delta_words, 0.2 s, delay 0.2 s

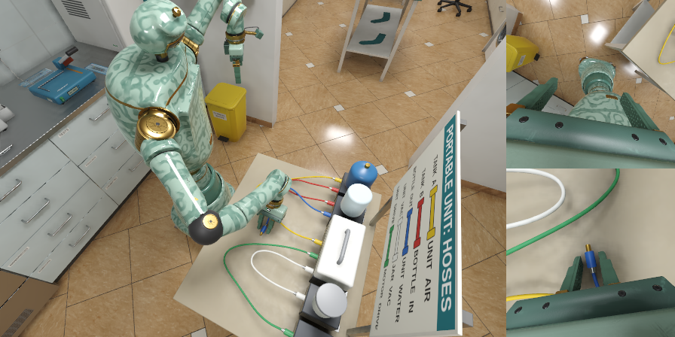R 8 882 357, -23 89 -40, -87 0 50, 29. L -77 561 880, 0 100 0, -1 0 -100, 110. Base. Camera 898, -3 81 58, 100 4 0

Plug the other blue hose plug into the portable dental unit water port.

R right 0 close 29 L right 0 B500500500
